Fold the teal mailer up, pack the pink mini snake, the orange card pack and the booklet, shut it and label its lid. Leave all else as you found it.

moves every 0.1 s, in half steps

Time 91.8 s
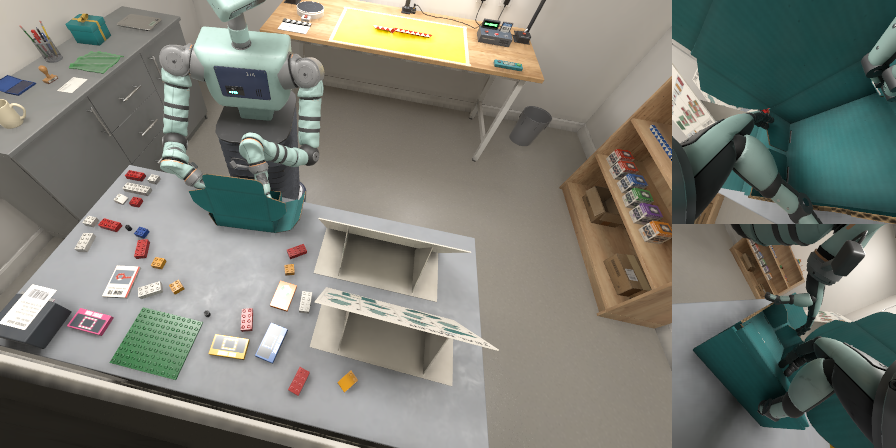C554 R413722424516593468597479489046t513507604i518568605m503564605e353716495 L451722430502600498453503588081t514531589i518390589m504390590e487719492

R503518503476504521500t500507500i500495500m500499500 L501506498m501506505
R499520504476504519500t500508500 Lt500499500
R497526503478504518500
R494526502478502520500 Lm500506504
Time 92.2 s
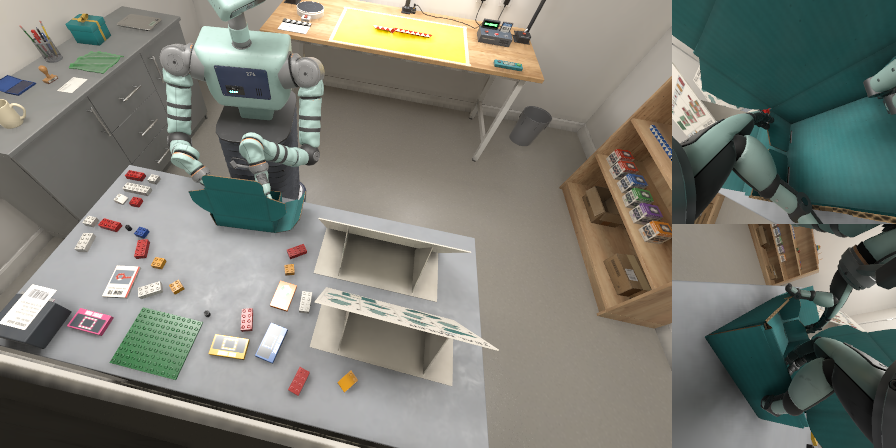C554 R413724424504587451599489489042t513513604i517569605m503565605e355720500 L451722430502600497453503588081t514531588i518390589m504390591e487719492

R492522502480502520500 Lt501500500
R490526501482502517500 L501508496
R487530499481502515500
R485530498483502515500 Lm499505503
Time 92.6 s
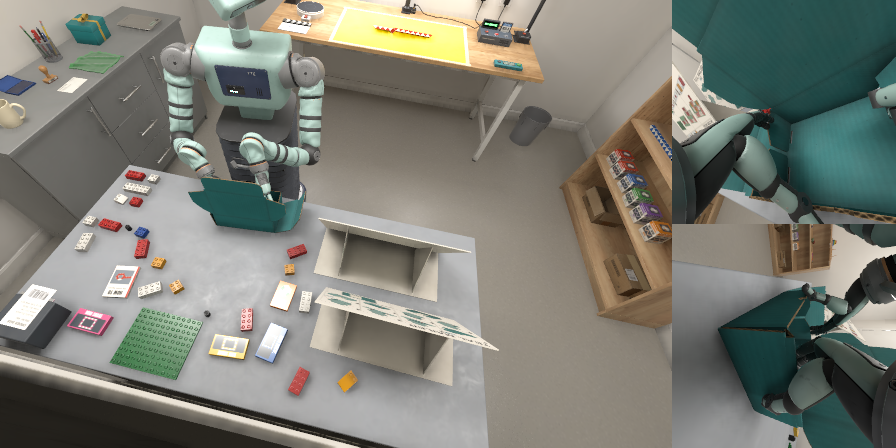C554 R412725425497577437599495489043t513515604i515573605m502568605e354722506 L451722430502600497454503589081t514531588i518390589m505390591e488719491

R484530496489500513500 Lt500500501
R484530496493500512500i503489500
R484530494496502509500 Lt499500501m498504503
Lt498500501
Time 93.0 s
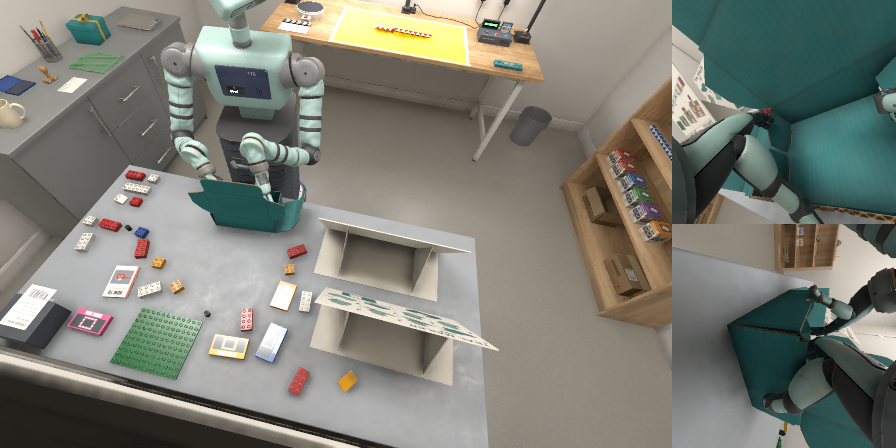C554 R412726426496572431599495489045t513515604i514576604m501570605e353724510 L451722430502600497454503589081t514531589i518390589m504390591e488719491

hold
R499502496500500500500 L498500494500500500500
Lt499499500m498504503
R495504495 Lm499502501
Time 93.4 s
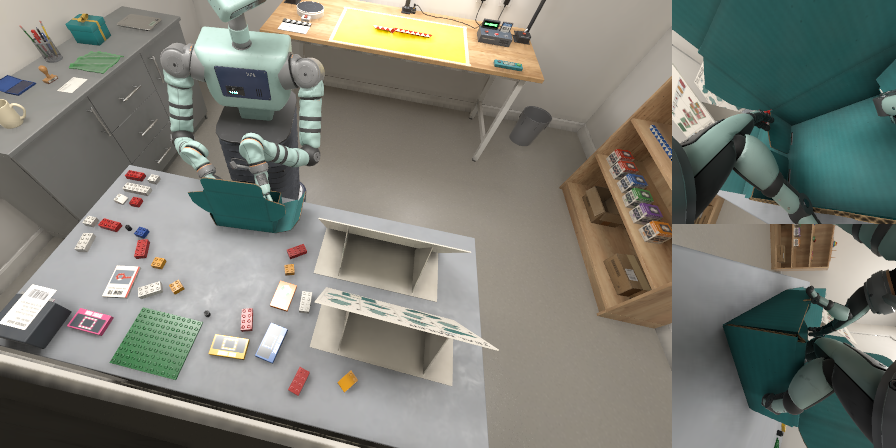C554 R412725425498571430599493489042t513515604i516572605m503566605e353724511 L451722429502600496454504589081t512531589i518390589m503392593e488719491

L499502502t499499499m499500500
Lm500499500
R494508500
R487520499504500509500 L501504502504500501500t501500500
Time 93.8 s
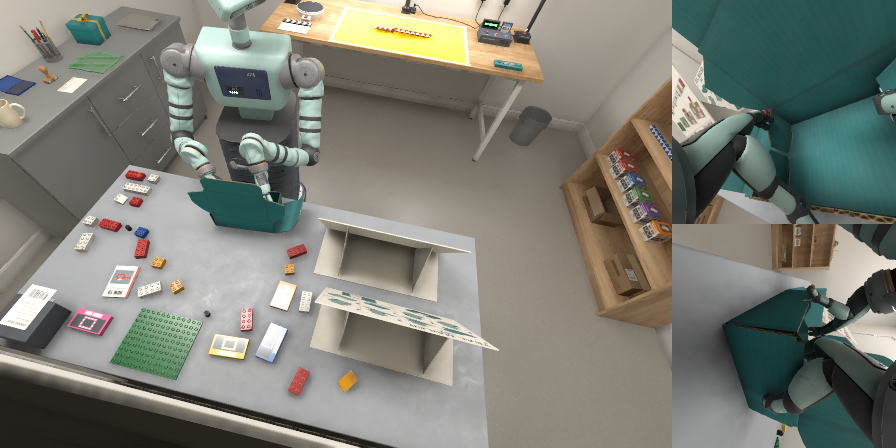C554 R412725425497571430599494489042t513515604i516572605m503566605e353724510 L451722429502600496454504589081t511531588i518390589m503390592e488719491

R479536497508500514500 L501508502505500503500m500499500
R476540496508502514500 L500510500505498503500t501500501
Lm499501500
R483536492
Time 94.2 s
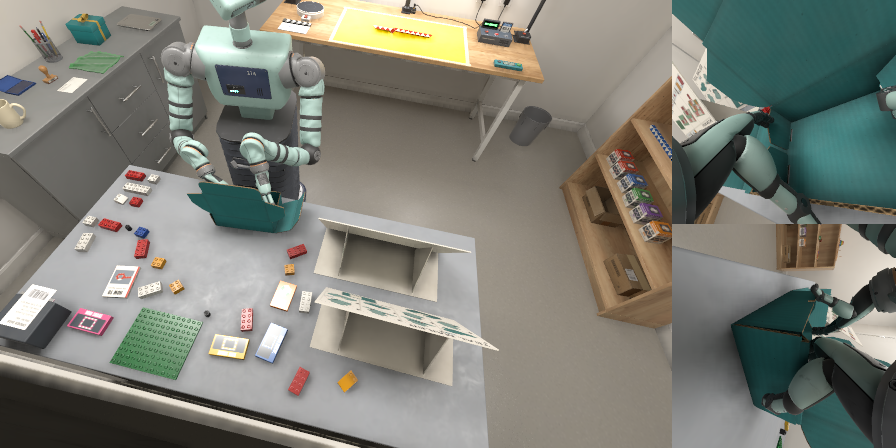C554 R411726426495572431599497489047t513515604i513577604m499571605e352723510 L451723430501600497454503589081t512531589i518390589m505388589e488719491

L498506494504500501500m497503502
hold
Lm497503503
R497502495500500500500 L497500495500500500500m497504503
Lt501501499
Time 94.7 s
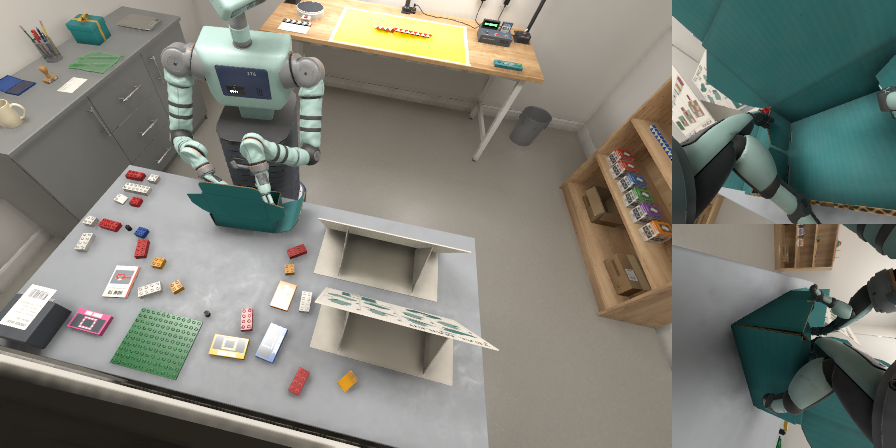C554 R411726426497571430599494489044t513515604i514574605m502568605e352724511 L451723430502600497454504589081t512531589i518390589m503389590e488719491

R497504497
R496506501t500502500i502492500 L501500502m501500500
Lm501499499
R496514501504500507500 L501500504m502498499
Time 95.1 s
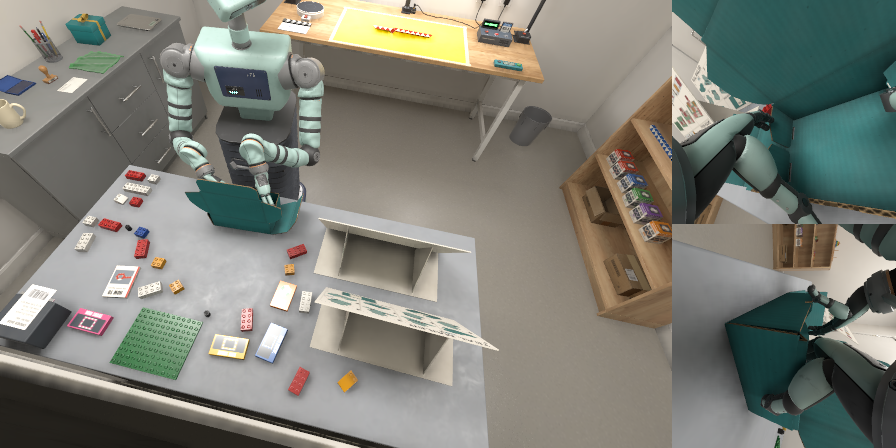C554 R411725425497571430599494489042t513514605i515571605m503565605e352724510 L450723429501600497454503589081t513532588i518390589m502391592e488719491

R489528499507500513500 L501500504502498499500
R487536499508502514500t500502500i503491500 L501502502
R489536497507502513500 L500502500
hold
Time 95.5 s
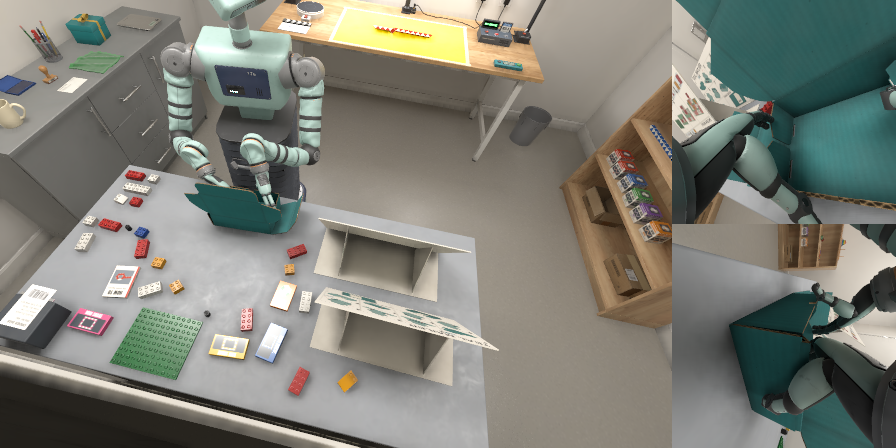C554 R411726425494572431599498489044t513514605i513573604m501568605e352723509 L451723430501600498453502588081t513532588i519389589m504389591e488719492

Li499501501
Ri505489501
hold
hold
R489540497
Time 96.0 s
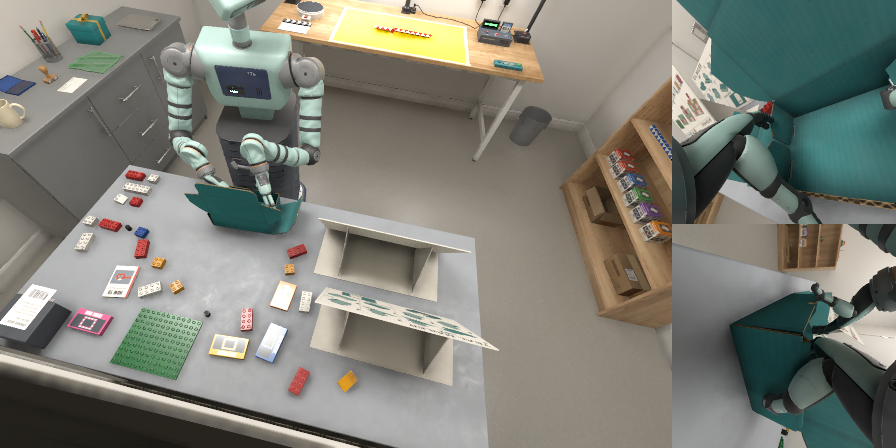C554 R411727425494572431599498489044t513515605i512574604m501569605e352723509 L451723430501600498453503588081t513532588i518389589m504389591e488719492

R489548497505502513500 Li499501501
R490550492506502517500
R491542490504502515500
R494528491501502512500t500504500i501490500m501495500
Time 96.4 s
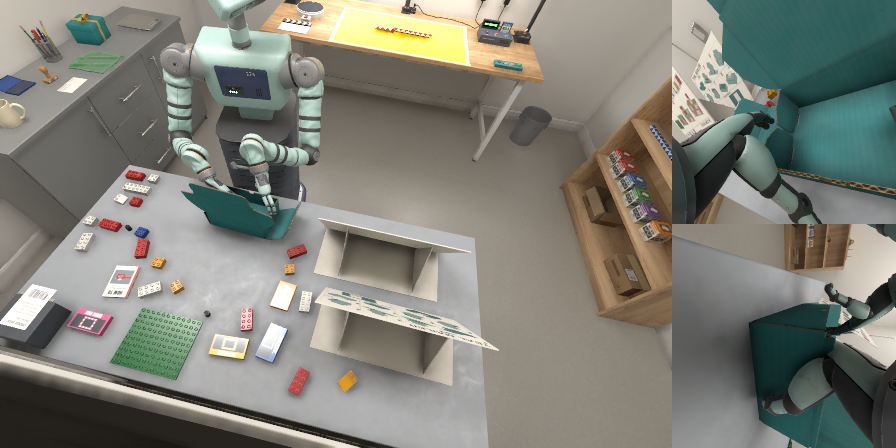C554 R410731426491574434599503490042t513513605i516572605m503564605e352723509 L451723430501600498453502588081t513532588i517390590m504389591e488719492

R496530491501502510500t500505500i501489500
R495530489498502509500t500506499m500498499
R495532489t501507499i501488500m500498499 Li501500499
Rt501507499i501488500
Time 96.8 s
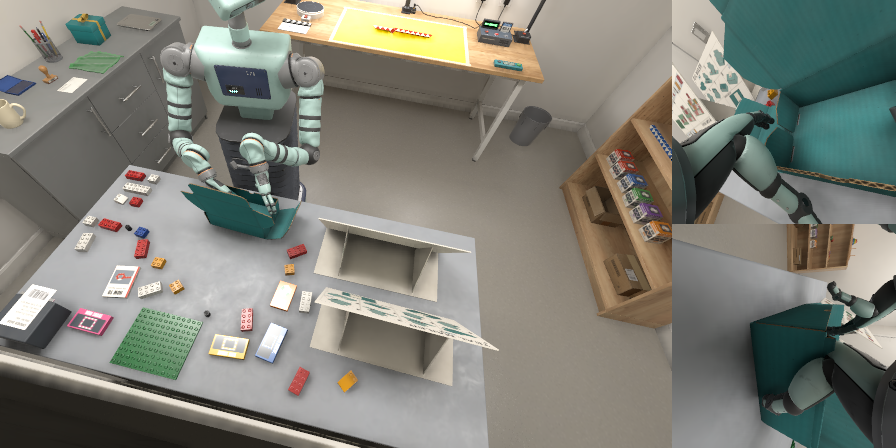C554 R410731426490575435599505490039t512515604i516570605m503562604e352723508 L451723430501600498453502588081t513532588i518391590m504389591e488719492

Rt501508499i502487500m500498500
Li500499500
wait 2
R494512491494502502500t501512498i501485499m500498499
R494498493493502498500t501514497i501484498m500497499
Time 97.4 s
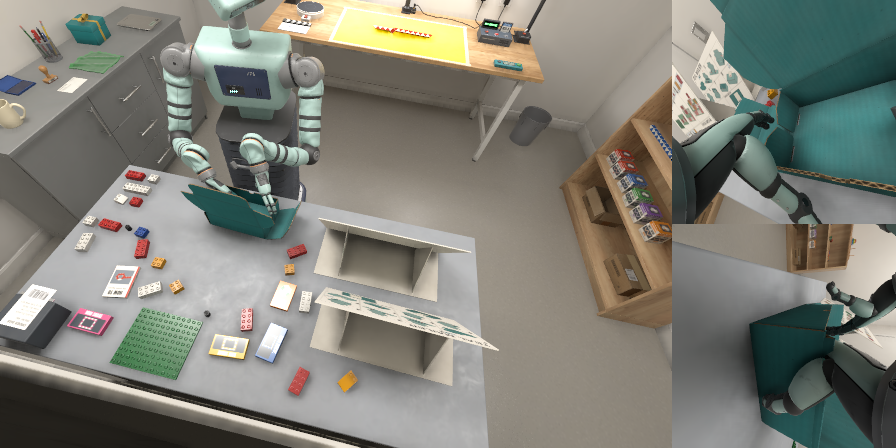C554 R410731426490576436599504490038t512515604i516570605m503561605e352723508 L451723430501600498453502588081t513532588i518390590m504389591e488719492

R495496495491502498500t502515497i501483498
R496496501t501516497m500496499
Rt501518496
Rt501519496
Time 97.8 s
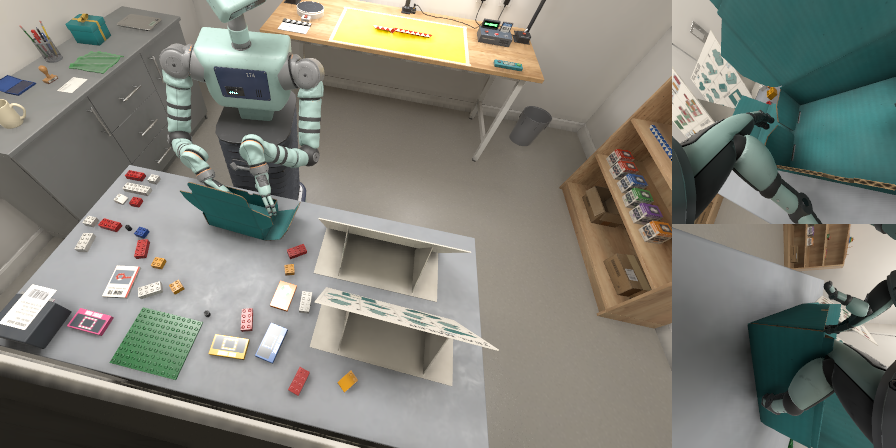C554 R409731425491574434599502489037t513515604i517567604m504561604e351723509 L451723429501600498453502588081t513532588i518390590m504389591e487719492

hold
Rt501520495i500483498m500495499
Rt501521495
Rt501522494i500482498
Rt502523494m500494498 L501498502
Rt502524494i500481498
Rt502525493
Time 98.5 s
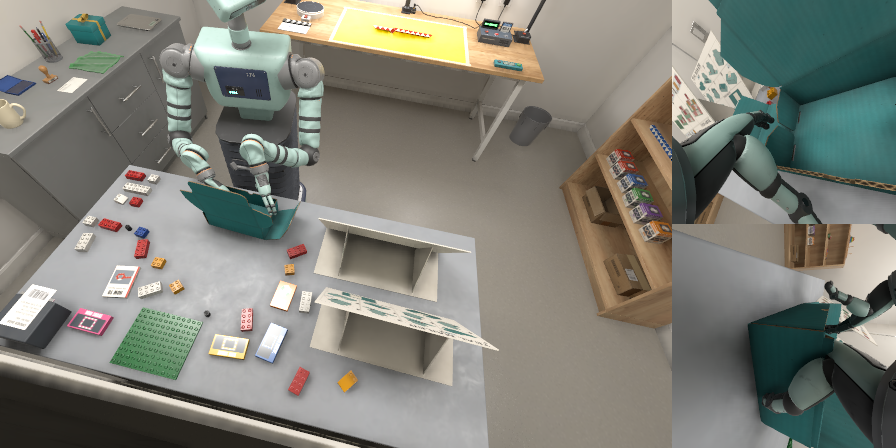C554 R409731425490574434599502488036t513515604i517567604m504560604e351723509 L451723429501600498453502588081t513532588i518390590m504389591e487719492

R500506500t501522494i500483498m500495499
R500514500499500504500t501519496i500485499m500497500e507502504
R500518500500500506500t501517497i500486499e507504504
R502520499497500505500t501515497m500498499e503504505
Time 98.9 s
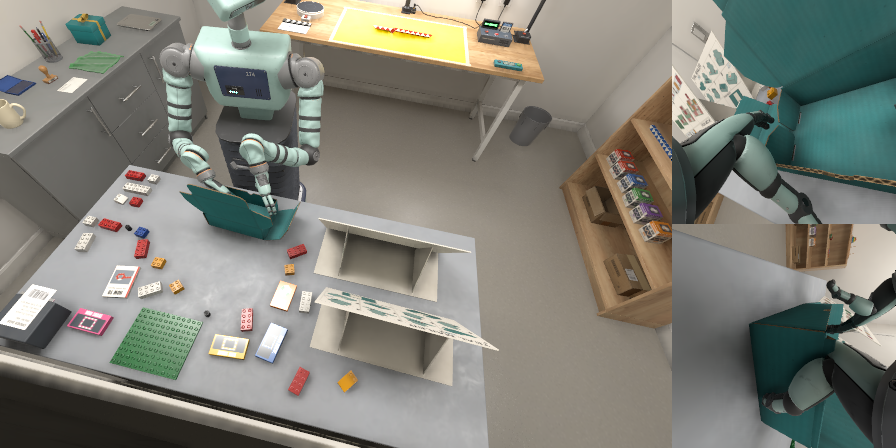C554 R409731425490575435599504489036t513515604i516567604m504560604e352723509 L451723430501600498453502588081t513532588i518390590m504389591e488719492

R501524498496500507500t501513497i501487499m500498499e504504507
R501526496t501513498
R501528496t501512498i501488499m500499500
R501530496494502508500
